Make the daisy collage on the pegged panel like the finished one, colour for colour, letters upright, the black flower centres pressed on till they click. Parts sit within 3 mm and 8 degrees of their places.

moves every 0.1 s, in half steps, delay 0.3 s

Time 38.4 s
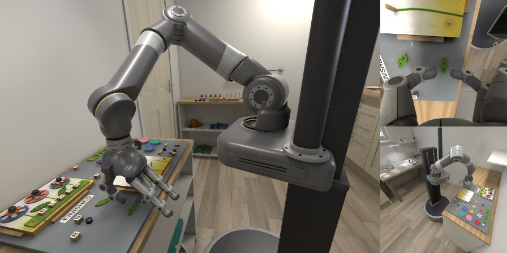C519 R452588353500600500598500478029t500473658i530625657m500525660r470625657e489463426

R500518500e490514502
R502512499
R500506500
hold
hold
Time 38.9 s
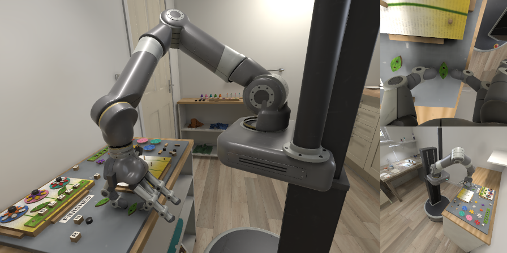C519 R452593353500600500598500481029t500473658i530625657m500525660r470625657e486466425

Rt500510500m500492500
Rt500502500m500499500
Rt500503499i500498502m500497499r500497502
Rt500504498i500494505m500495497r500493506
Ri500490508m500493497r500492506
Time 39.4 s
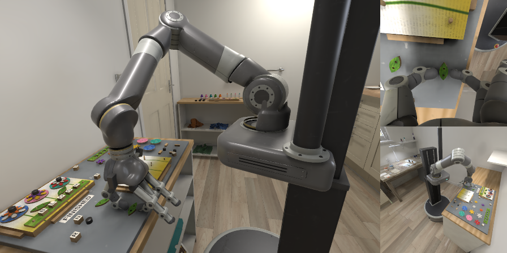C519 R452594353500600500598500481020t500478658i530625657m500521660r470625657e485466425

Rr500492506
Ri500492506m500497500r500492506
Rt500503499i500492505m500496499r500492505
Rt500504499i500492505r500492505
Ri500492505m500495499r500492505
